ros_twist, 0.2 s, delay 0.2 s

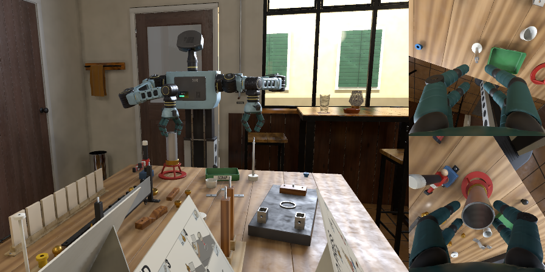R 434 -15 231, 0 0 -100, -76 65 0, 56, tips 19 -36 131, 19 36 131, -19 36 131, -19 -35 131. L 397 402 259, 0 0 -100, 39 -92 0, 26, tips 19 21 131, 19 -21 131, -19 -21 131, -19 21 131. Base. Camera 1966 551 514, -95 -24 -18, -24 97 -1

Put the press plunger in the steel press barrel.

right_twist: {linear: {x: -0.028, y: -0.177, z: 0.071}, angular: {x: 0.01, y: -0.01, z: -0.18}}
right_gripper: {position: 0.056}
right_thumb: {thumb_x: 0.000, thumb_y: 0.000, thumb_z: 0.000}
right_index: {index_x: 0.000, index_y: 0.000, index_z: 0.000}
right_middle: {middle_x: 0.000, middle_y: 0.000, middle_z: 0.000}
right_ring: {ring_x: 0.000, ring_y: 0.000, ring_z: 0.000}
left_twist: {linear: {x: 0.000, y: 0.000, z: 0.000}, angular: {x: 0.00, y: 0.00, z: 0.00}}
left_gripper: {position: 0.026}
left_thumb: {thumb_x: 0.000, thumb_y: 0.000, thumb_z: 0.000}
left_index: {index_x: 0.000, index_y: 0.000, index_z: 0.000}
left_middle: {middle_x: 0.000, middle_y: 0.000, middle_z: 0.000}
left_ring: {ring_x: 0.000, ring_y: 0.000, ring_z: 0.000}
cmd_vel: {linear: {x: 0.000, y: 0.000}, angular: {z: 0.00}}
